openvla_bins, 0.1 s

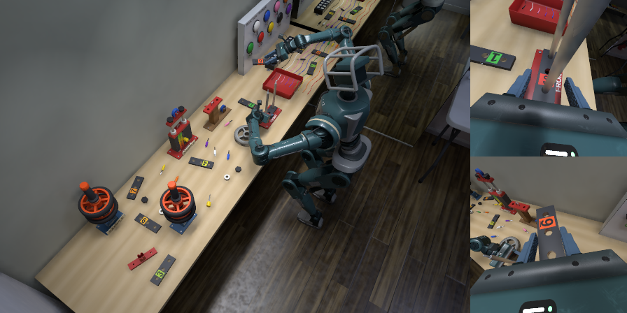R 186 -563 1886, -83 36 42, -5 -81 59, 44. L 193 -263 1981, 46 -26 85, 85 42 -33, 66. Base. Camera 1521, -1 -59 -81

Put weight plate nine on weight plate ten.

135 137 121 128 118 114 78 121 131 113 119 123 128 153 128 128 128
